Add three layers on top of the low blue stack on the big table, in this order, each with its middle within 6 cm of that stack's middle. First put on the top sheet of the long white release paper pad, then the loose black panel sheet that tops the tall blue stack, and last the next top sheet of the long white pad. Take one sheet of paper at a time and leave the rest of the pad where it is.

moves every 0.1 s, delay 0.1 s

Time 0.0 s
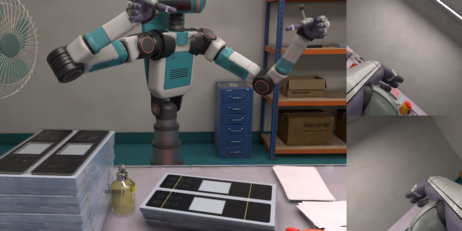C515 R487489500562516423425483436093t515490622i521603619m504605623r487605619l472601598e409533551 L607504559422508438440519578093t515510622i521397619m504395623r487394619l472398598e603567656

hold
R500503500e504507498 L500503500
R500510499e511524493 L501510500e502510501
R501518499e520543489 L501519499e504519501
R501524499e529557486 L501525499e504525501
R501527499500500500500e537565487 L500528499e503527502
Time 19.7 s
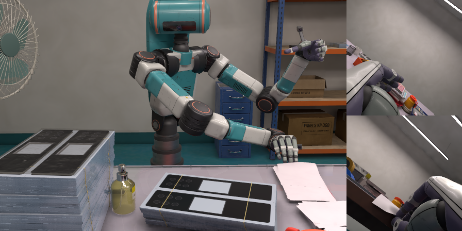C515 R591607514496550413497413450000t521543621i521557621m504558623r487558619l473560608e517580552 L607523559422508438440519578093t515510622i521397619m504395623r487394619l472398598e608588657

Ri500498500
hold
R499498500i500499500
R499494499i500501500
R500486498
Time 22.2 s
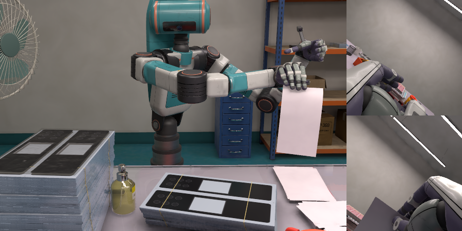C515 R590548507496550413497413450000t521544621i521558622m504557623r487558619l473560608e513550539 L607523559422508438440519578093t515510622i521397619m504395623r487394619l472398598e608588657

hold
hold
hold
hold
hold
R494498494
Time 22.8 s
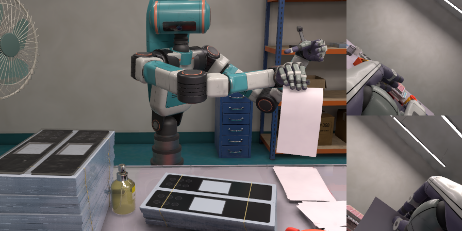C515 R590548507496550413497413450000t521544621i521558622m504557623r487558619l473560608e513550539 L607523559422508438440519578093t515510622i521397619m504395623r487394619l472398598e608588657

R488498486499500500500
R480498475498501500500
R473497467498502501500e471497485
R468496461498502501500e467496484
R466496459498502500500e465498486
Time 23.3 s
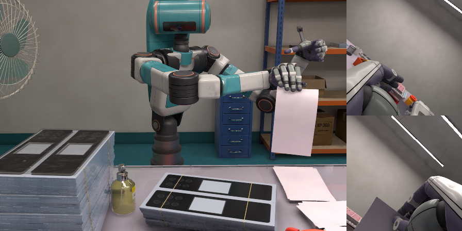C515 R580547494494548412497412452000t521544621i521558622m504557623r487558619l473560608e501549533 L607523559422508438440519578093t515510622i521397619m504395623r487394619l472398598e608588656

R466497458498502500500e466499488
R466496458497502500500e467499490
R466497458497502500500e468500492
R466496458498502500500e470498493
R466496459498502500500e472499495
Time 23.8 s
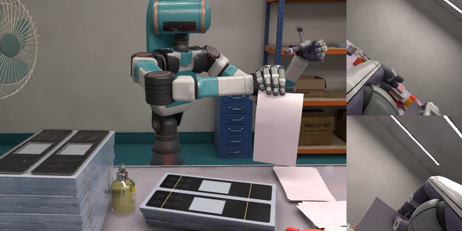C515 R564545474491544411496410456000t521544621i521558622m504557623r487558619l473560608e486549528 L607523559422508438440519578093t515510622i521397619m504395623r487394619l472398598e608588657

R466497459497502500500e474498496
R465496458497503500500e478497497
R466496458498502500500e479498498
R467496459498502500500e482498499
R465496459497502501500e485499499
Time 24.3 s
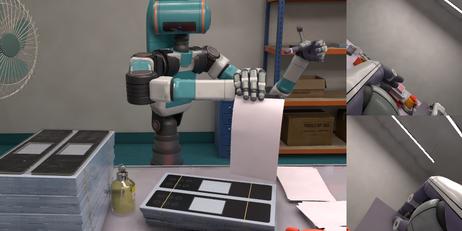C515 R545543451487540409494408460000t521544621i521558622m504557623r487558619l473560608e472548526 L607523559422508438440519578093t515510622i521397619m504395623r487394619l472398598e608588656

R466497458497502501500e487499500
R466497459498502500500e491499500
R467496460498502500500e495499500
R469498464498502500500e498500500
R478505477500501499500e497501500
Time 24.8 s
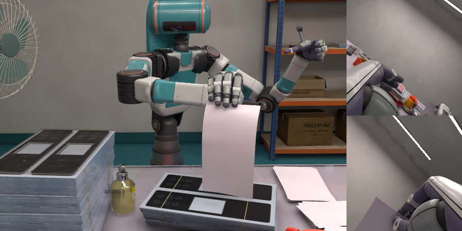C515 R524542426482536408493407465000t521544621i521558622m504557623r487558619l473560608e466547526 L607523559422508438440519578093t515510622i521397619m504395623r487394619l472398598e608588657

R487511494503501499500
R497518512506501499500
R505524526508500498500
R509526532510500498500
R509526534511500498500
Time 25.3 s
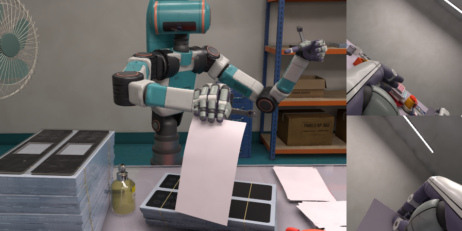C515 R521551429482545412490411456000t521544621i521558622m504557623r487558619l473560608e461550527 L607523559422508438440519578093t515510622i521397619m504395623r487394619l472398598e608588656

R509527533511500498500
R508529531512500498500e496504501
R507532527512500498500e497504501
R507534524512501498500e500506501
R506536520511501498500
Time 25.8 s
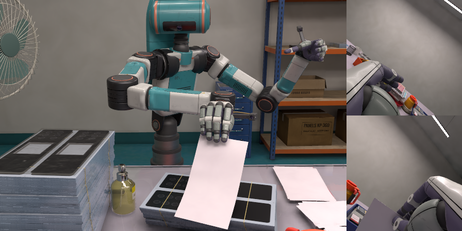C515 R526568446484563424487422438000t521544621i521558622m504557623r487558619l473560608e459553527 L607523559422508438440519578093t515510622i521397619m504395623r487394619l472398598e608588657

R505534516510500498500
R502526511508500498500
R502516506506500499500
R501507503
hold
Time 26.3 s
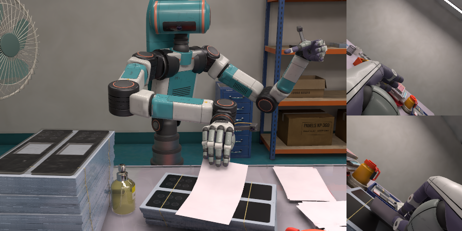C515 R528583452486574434485433428000t521544621i521558622m504557623r487558619l473560608e459557528 L607523559422508438440519578093t515510622i521397619m504395623r487394619l472398598e608588657

hold
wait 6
R500498501t494491501i500502500m500503500r500503500l500502500
Rt494487501i500506501m500507500r500506500l500506500
Rt495485501i500509501m500509500r500508500l501506500
Rt498488500i500509500m500510500r500509500l500510500
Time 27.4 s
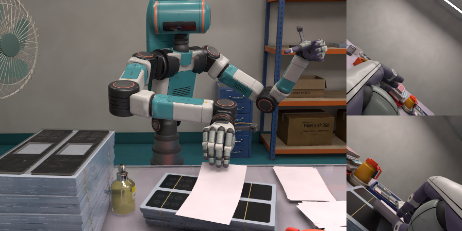C515 R528583453486574434485433427009t517537621i521561622m504561623r487561619l473562608e459557528 L607523559422508438440519578093t515510622i521397619m504395623r487394619l472398598e608588657

Rt499493500i500506500m500506500
Rr500504500
hold
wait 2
R500498500
R500497501
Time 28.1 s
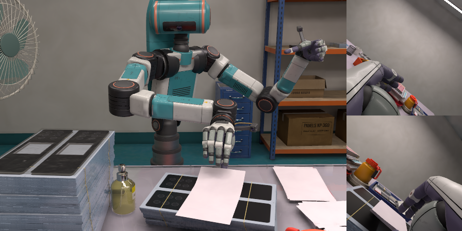C515 R528583453486574434485433427030t515525622i521570623m504570623r487571620l472572608e459557528 L607523559422508438440519578093t515510622i521397619m504395623r487394619l472398598e608588657

R500496503
R501496506
R502496511
R504494515
R505491519501500499500e501495499
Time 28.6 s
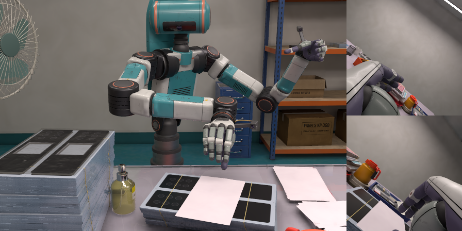C515 R528581455486574434485433427030t515525622i521570623m504570623r487571620l472572608e459557528 L607523559422508438440519578093t515510622i521397619m504395623r487394619l472398598e608588657

R506484520503501499500e503491498
R505473519506503499500
R501465517509504498500
R492461514510503498500
R479465510508501498500
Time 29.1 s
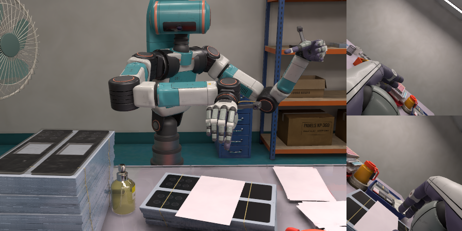C515 R530568466486581443480441422030t515525622i521570623m504570623r487571620l472572608e460550527 L607523559422508438440519578093t515510622i521397619m504395623r487394619l472398598e608588656

R465473505506499499500
R455479503505498499500e455487508
R450482502503497499500
R449483502503496500500
R449484502503496500500
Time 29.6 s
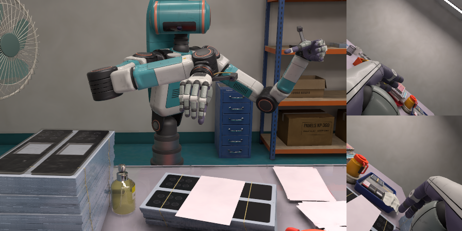C515 R509555469489586450482449416030t515525622i521570623m504570623r487571620l472572608e436544532 L607523559422508438440519578093t515510622i521397619m504395623r487394619l472398598e608588656

R449483502503496499500
R448483502503496499500
R448483501503496500500
R449483501503496500500
R449484501503497499500
